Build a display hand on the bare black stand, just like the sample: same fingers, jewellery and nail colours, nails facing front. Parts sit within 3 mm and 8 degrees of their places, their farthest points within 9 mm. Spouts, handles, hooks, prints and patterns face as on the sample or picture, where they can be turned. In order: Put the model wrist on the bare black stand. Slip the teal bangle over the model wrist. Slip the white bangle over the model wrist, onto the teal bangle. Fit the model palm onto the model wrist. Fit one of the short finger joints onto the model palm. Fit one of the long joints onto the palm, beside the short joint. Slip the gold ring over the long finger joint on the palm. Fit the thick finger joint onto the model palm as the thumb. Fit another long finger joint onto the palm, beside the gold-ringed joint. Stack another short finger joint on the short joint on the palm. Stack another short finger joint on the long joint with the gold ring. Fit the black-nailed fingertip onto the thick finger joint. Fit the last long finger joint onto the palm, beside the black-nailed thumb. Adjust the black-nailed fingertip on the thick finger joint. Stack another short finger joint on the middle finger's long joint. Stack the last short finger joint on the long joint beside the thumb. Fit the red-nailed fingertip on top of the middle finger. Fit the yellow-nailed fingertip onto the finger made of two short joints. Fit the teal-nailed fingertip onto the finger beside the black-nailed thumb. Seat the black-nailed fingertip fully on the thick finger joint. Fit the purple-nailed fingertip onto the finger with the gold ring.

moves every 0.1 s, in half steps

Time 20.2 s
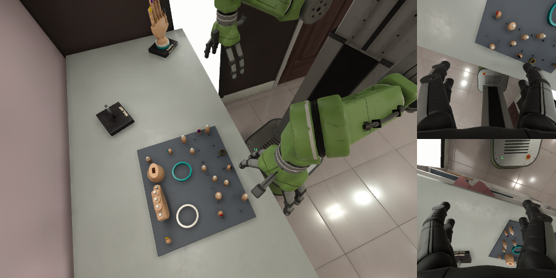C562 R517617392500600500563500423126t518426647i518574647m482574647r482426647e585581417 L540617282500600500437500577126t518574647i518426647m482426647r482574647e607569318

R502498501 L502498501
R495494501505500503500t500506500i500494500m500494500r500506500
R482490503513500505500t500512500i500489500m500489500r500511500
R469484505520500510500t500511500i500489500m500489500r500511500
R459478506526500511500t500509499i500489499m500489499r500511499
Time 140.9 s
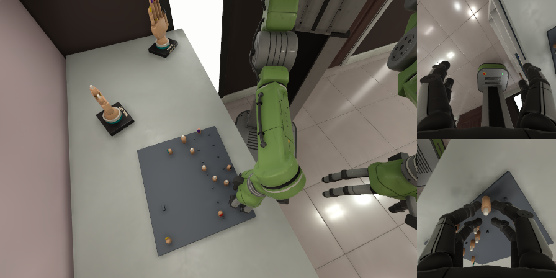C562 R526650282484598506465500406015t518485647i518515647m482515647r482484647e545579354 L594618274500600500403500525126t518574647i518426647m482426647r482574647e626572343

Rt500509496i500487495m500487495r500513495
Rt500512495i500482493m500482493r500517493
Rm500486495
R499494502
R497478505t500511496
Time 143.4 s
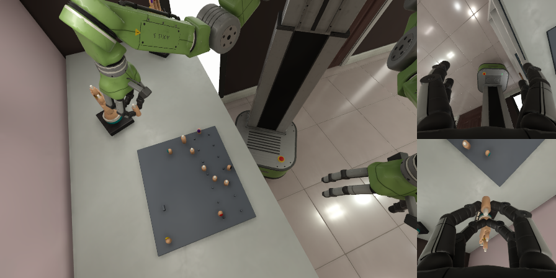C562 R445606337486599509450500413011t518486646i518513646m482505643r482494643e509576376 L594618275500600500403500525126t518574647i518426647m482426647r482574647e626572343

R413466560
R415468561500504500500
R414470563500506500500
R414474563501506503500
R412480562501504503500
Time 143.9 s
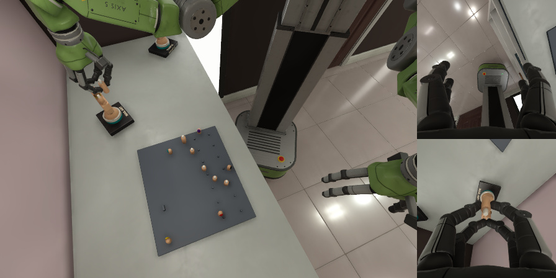C562 R421599353486599509446501416011t518486646i518513646m482505643r482494643e493566380 L594618275500600500403500525126t518574647i518426647m482426647r482574647e626572343

R415492561499504502500
R421504558499504502500
R446522540501504503500
R472532520
R493528508
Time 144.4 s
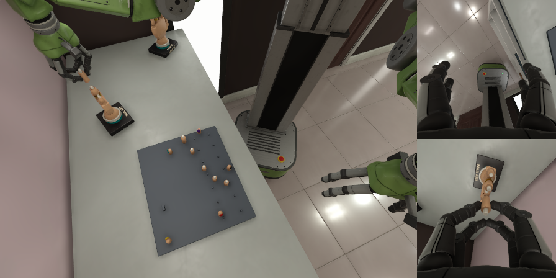C562 R403602365487599510443501418011t518486646i518513646m482505643r482494643e482558385 L594617275500600500403500525126t518574647i518426647m482426647r482574647e626572343

R501514503
R504504500499500502500
hold
R503498502
hold
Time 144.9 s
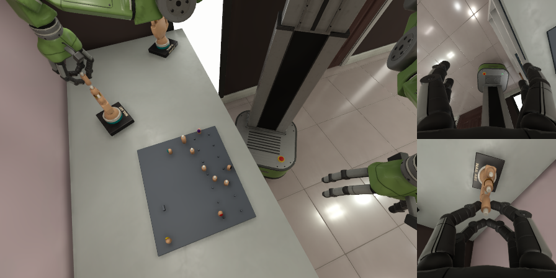C562 R403605365486599510443500418011t518486646i518513646m482505643r482494643e483559385 L594618275500600500403500525126t518574647i518426647m482426647r482574647e626572343

hold
hold
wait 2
R506496501
R507496500
hold
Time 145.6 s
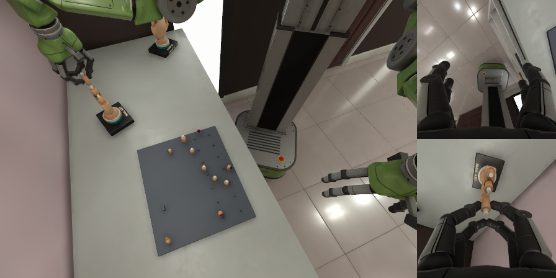C562 R403605365486598510443500418011t518486646i518513646m482505643r482494643e483560385 L594618275500600500403500525126t518574647i518426647m482426647r482574647e626572343

hold
hold
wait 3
R503512502
R503526502
R503532502
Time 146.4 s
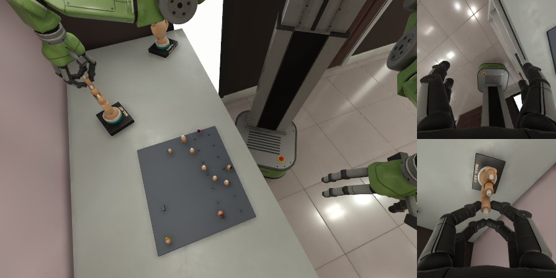C562 R403608365486599510443500418011t518486646i518513646m482505643r482494643e483560385 L594618275500600500403500525126t518574647i518426647m482426647r482574647e626572343

R502528501500500500500
R502526501
R504522500
R506516501
R503512502
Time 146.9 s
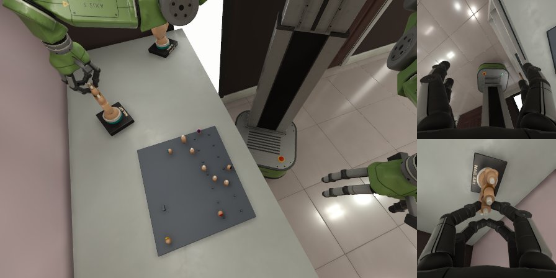C562 R403614365486599510443500418011t518486646i518513646m482505643r482494643e484562385 L594618275500600500403500525126t518574647i518426647m482426647r482574647e626572343

R503508502
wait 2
Rt500508497i500488496m500494498r500506498
R503502502t500503499i500496499m500498499r500502499
Rt500499500i500501500m500501500r500499500
R503500502t500499500i500501500m500501500r500499500
Rt500498500i500502500m500502500r500498500
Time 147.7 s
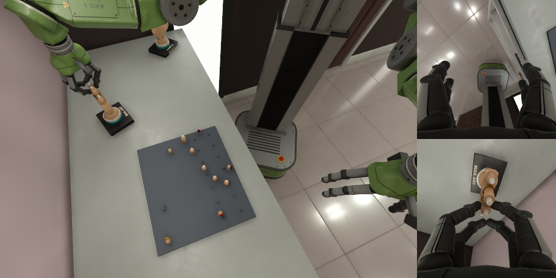C562 R403615364486599510443501418014t518484646i518515646m482507644r482492644e484562385 L594618275500600500403500525126t518574647i518426647m482426647r482574647e626572343

R503492502500500500500t500498500i500502500m500502500r500498500
R503476502t500494500i500506500m500508501r500493501
R502460504t500495500m500511502r500491502
R503444502t500497500m500511502r500491502
R511440497500498500500r500493502
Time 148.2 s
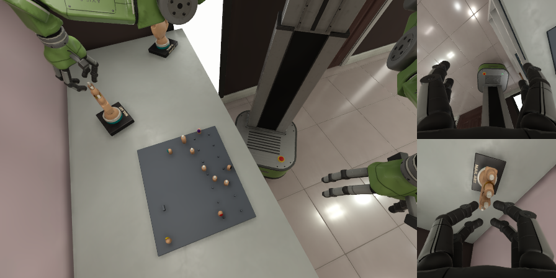C562 R403608365486599510443500418026t518479646i518520646m482516645r482484645e483560385 L594618275500600500403500525126t518574647i518426647m482426647r482574647e626572343

R539454477500490500500m500504501
R570478456501480498500r500497501
R589500444499476497500m500502501
R591512440499476497500
R590520442499476497500
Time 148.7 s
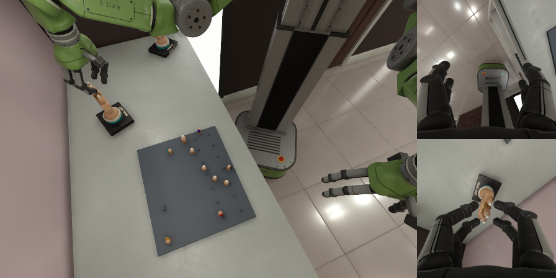C562 R420604353485599507457500410026t518479646i518521647m482521647r482479647e494569381 L594618274500600500403500525126t518574647i518426647m482426647r482574647e626572343

R590522442499474497500
R589526444499474497500
R589526444499476497500
R588526443501476498500
R589528441501476498500
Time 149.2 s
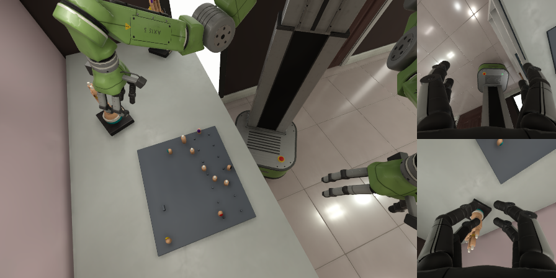C562 R442610338485599504479501402026t518479646i518521647m482521647r482479647e508578378 L594618275500600500403500525126t518574647i518426647m482426647r482574647e626572343

R588528443498476499500
R587528444498476499500
R587530444498474499500
R587532444500474500500
R587532444500476500500
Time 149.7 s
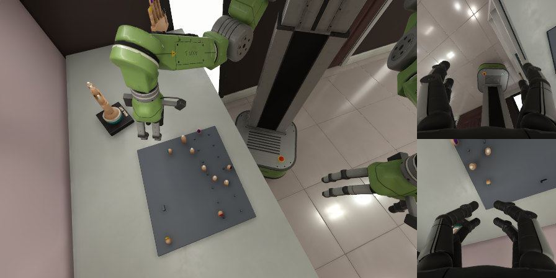C562 R465619322485599500502500400026t518479646i518521647m482521647r482479647e521584376 L594618275500600500403500525126t518574647i518426647m482426647r482574647e626572343

R587532444498476499500
R587532444497476501500
R585532443497476501500
R586536446499476502500
R584536445499474502500
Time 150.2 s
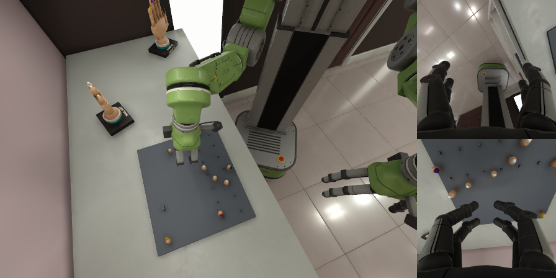C562 R487628306484599497523500403026t518479646i518521647m482521647r482479647e531588374 L594618275500600500403500525126t518574647i518426647m482426647r482574647e626572343

R581538446497476501500
R575538452497478501500
R558536465499482502500
R537530478499486502500
R517522491498494499500
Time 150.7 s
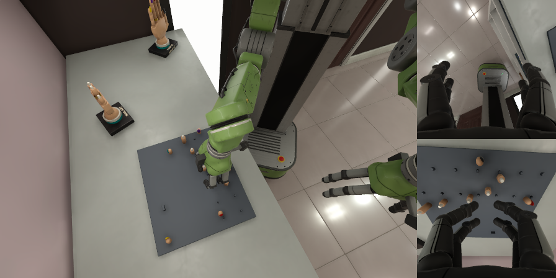C562 R503638295483598494541501409026t518479646i518521647m482521647r482479647e538589372 L594618274500600500403500525126t518574647i518426647m482426647r482574647e626572343

R505512499
R501506503
hold
hold
hold
hold
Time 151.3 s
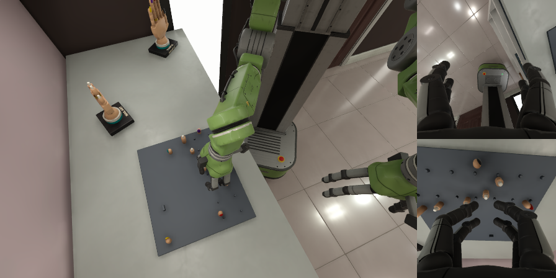C562 R504640294484598493541500409026t518479646i518521647m482521647r482479647e538589372 L594618275500600500403500525126t518574647i518426647m482426647r482574647e626572343

hold
hold
R498498503
hold
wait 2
R502518501
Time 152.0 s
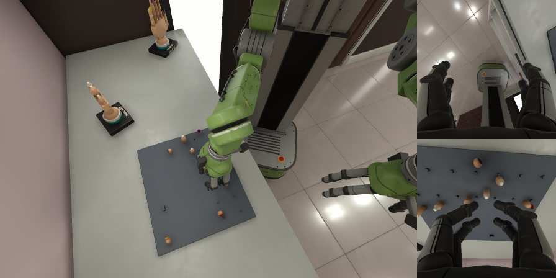C562 R503640294484598493541500409026t518479646i518521647m482521647r482479647e538589372 L594618275500600500403500525126t518574647i518426647m482426647r482574647e626572343

R502536501500498500500
R501548503
R499546502
R502532501
R502514501
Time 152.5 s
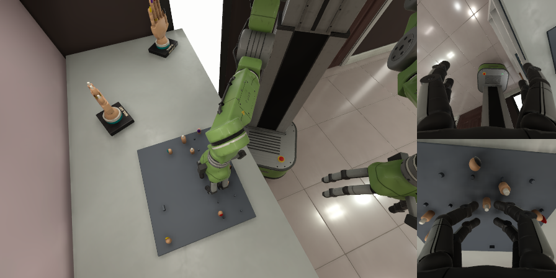C562 R504651294484599493542500409026t518479646i518521647m482521647r482479647e538590372 L594618274500600500403500525126t518574647i518426647m482426647r482574647e626572343

R502504501
R501500503
hold
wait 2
R502498501t500505500i500495500m500495500r500506500
Rt500511500i500490500
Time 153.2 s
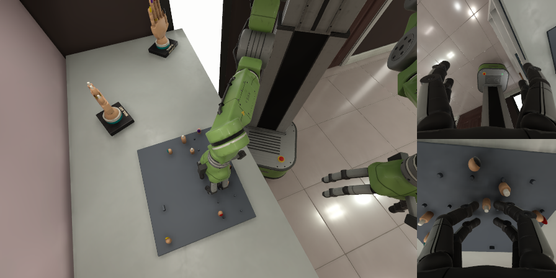C562 R504652294484598493542500409022t518481646i518519647m482519647r482481647e538590373 L594618275500600500403500525126t518574647i518426647m482426647r482574647e626572343

Ri500493500m500494500
Rt500505500i500495500m500494500r500506500
Rt500499500i500500499m500494500r500505500
Rt500503498i500494498m500496498r500504498
Rt500509497i500488496m500492496r500509496
